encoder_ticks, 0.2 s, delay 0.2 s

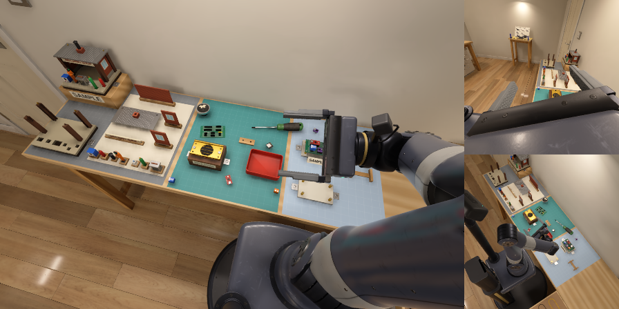R joints 25 6 126 65 106 21, 262 120 342, -6 99 -13, 92 11 38, 110. Torso joints 547. Base. Head 14 60. Camera 4 169 706, 49 12 -86, 24 -97 0
2333,2114,3479,2784,3249,2282,110,547,0,0,2048,2206,2727

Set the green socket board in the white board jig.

2085,2251,3319,2762,3102,2405,74,547,0,0,2048,2205,2727
